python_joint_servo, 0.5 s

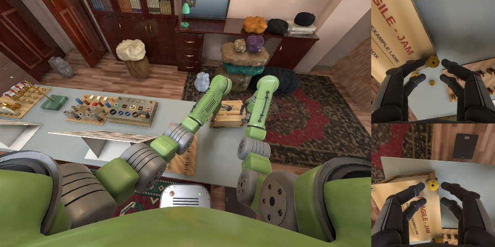R joints 19 16 38 62 65 -153 -133, 549 -363 118, 0 0 -100, -100 3 0, 31, tips 18 -24 147, 18 24 147, -18 23 147, -18 -23 146. L joints -37 46 4 56 129 136 142, 544 -152 115, 0 0 -100, -91 41 0, 31, tips 19 24 146, 18 -24 147, -18 -23 147, -18 23 147. Torso joints 718. Base. Camera 103 -1 753, 52 1 -85, 2 -100 0
right.servo_j([0.338, 0.273, 0.655, 1.083, 1.128, -2.679, -2.315])
right.gripper.move(0.031)
right.move_thumb(0.018, -0.024, 0.147)
right.move_index(0.018, 0.024, 0.147)
right.move_middle(-0.018, 0.023, 0.147)
right.move_ring(-0.018, -0.023, 0.146)
left.servo_j([-0.646, 0.811, 0.074, 0.982, 2.251, 2.371, 2.478])
left.gripper.move(0.031)
left.move_thumb(0.019, 0.024, 0.146)
left.move_index(0.018, -0.024, 0.147)
left.move_middle(-0.018, -0.023, 0.147)
left.move_ring(-0.018, 0.023, 0.147)
torso.move(0.718)
base.move(0.000, 0.000, 0.000)

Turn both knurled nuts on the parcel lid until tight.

right.servo_j([0.352, 0.265, 0.590, 1.171, 1.173, -2.727, -2.926])
right.gripper.move(0.032)
left.servo_j([-0.646, 0.778, 0.113, 0.975, 2.250, 2.373, 2.703])
left.move_thumb(0.018, 0.024, 0.147)
left.move_index(0.018, -0.024, 0.146)
left.move_middle(-0.018, -0.023, 0.146)
torso.move(0.719)
